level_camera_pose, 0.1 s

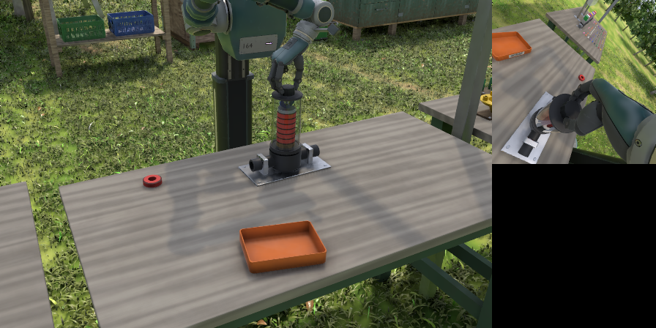R 115 475 1355, 1 100 -1, -88 0 -48, 35, tips 16 21 124, 24 71 125, 6 71 125, -10 41 57, -22 41 51. Base. Camera 738, 0 47 88, 100 1 0
R529619589501600499412500452035t500500500i500500500m500500500r500500500l500500500 B500500500

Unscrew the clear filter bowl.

R528619589501600500448500414019t499518495i499491498m500492498r499502499l501500500
